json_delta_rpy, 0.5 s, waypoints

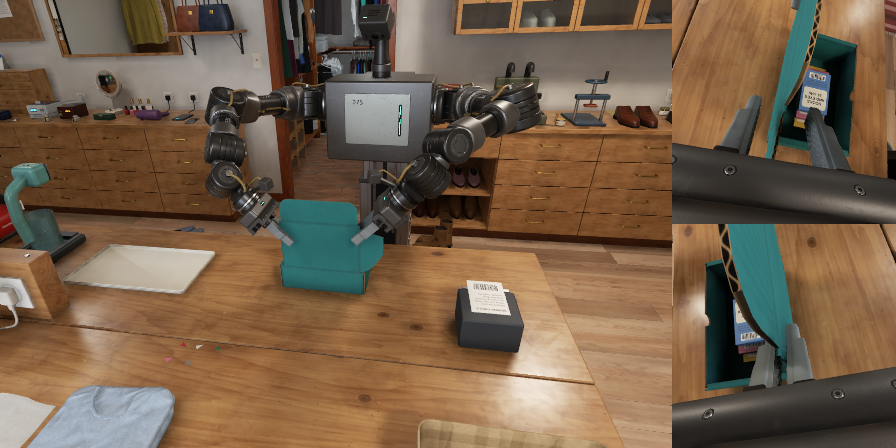R 670 -116 147, -7 70 -71, 100 9 0, 7. L 659 56 176, 5 -70 -71, -100 -8 1, 44. Base. Camera 1479 243 638, -85 -25 -46, -27 96 -3

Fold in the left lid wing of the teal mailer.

{"right": {"position": {"x": -1.4, "y": 0.3, "z": 0.7}, "rotation": {"roll": 0.1, "pitch": -0.3, "yaw": -0.5}}, "left": {"position": {"x": 3.3, "y": 63.2, "z": 30.0}, "rotation": {"roll": -0.2, "pitch": -1.9, "yaw": 11.6}}}
